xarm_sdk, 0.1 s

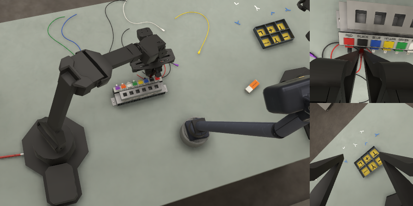R 310 -473 999, 62 1 -78, -43 -83 -35, 66. L 241 103 840, -4 -1 -100, -8 100 0, 6. Camera -281 384 2057, 31 -21 -93, -25 -96 13
right.set_servo_cartesian([309.8, -473.1, 999.2, -155.6, -30.9, -40.5])
right.set_gripper_position(850)
left.set_servo_cartesian([240.6, 102.6, 840.0, -179.8, -2.1, -175.4])
left.set_gripper_position(83)

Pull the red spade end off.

right.set_servo_cartesian([310.0, -473.2, 999.4, -155.6, -31.0, -40.5])
left.set_servo_cartesian([242.2, 102.7, 840.1, -179.9, -1.8, -175.1])
left.set_gripper_position(21)
